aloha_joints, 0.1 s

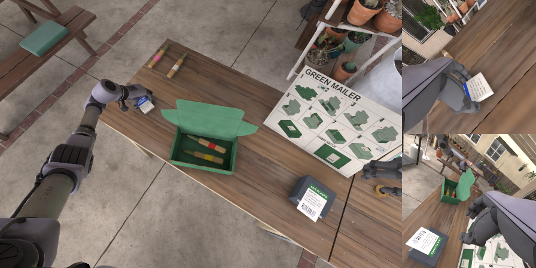R joints 2 74 91 -64 78 109, 407 -399 322, 2 14 -99, 35 93 14, 43, tips 15 18 124, 23 76 125, 5 76 125, -11 40 66, -27 38 59. L joints 29 30 36 -115 54 107, 577 428 14, 0 0 -100, -87 48 0, 55, tips 15 -10 124, 23 -80 125, 5 -80 125, -11 -40 61, -27 -38 56. Torso joints 684. Base. Camera 213 17 811, 35 11 -93, 31 -95 0
[0.506, 0.527, 0.624, -2.002, 0.935, 1.870, 0.57, 0.015, -0.010, 0.124, 0.023, -0.080, 0.125, 0.005, -0.080, 0.125, -0.011, -0.040, 0.061, -0.027, -0.038, 0.056, 0.042, 1.285, 1.596, -1.110, 1.362, 1.906, 0.45, 0.015, 0.018, 0.124, 0.023, 0.076, 0.125, 0.005, 0.076, 0.125, -0.011, 0.040, 0.066, -0.027, 0.038, 0.059, 0.684, 0.000, 0.000, 0.000]

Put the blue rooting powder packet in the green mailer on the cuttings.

[0.501, 0.530, 0.640, -2.005, 0.940, 1.882, 0.42, 0.016, -0.021, 0.124, 0.023, -0.074, 0.124, 0.005, -0.075, 0.124, -0.011, -0.041, 0.058, -0.027, -0.038, 0.054, 0.041, 1.286, 1.597, -1.109, 1.361, 1.905, 0.45, 0.015, 0.018, 0.124, 0.023, 0.075, 0.125, 0.005, 0.076, 0.125, -0.011, 0.040, 0.066, -0.027, 0.038, 0.059, 0.684, 0.000, 0.000, 0.000]
